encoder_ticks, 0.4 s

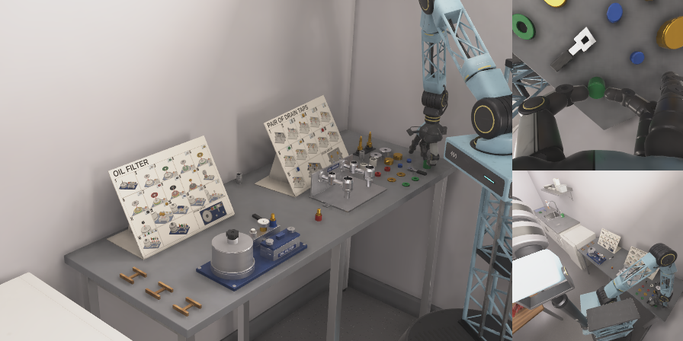R joints 81 45 -19 125 50 18 -44, -12 -508 25, 0 0 -100, -17 -99 0, 24, tips 0 -26 157, 30 112 167, 0 21 159, -30 109 168. Torso joints 609. Base. Camera 1492 1868 1209, -28 -87 -41, -95 30 1
2974,2561,1829,3467,2621,2251,1543,24,0,-26,157,30,112,167,0,21,159,-30,109,168,609,0,0,2048

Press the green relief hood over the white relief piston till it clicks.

2910,2510,1796,3504,2596,2270,1585,8,0,-21,157,30,110,169,0,15,158,-30,110,168,609,0,0,2048
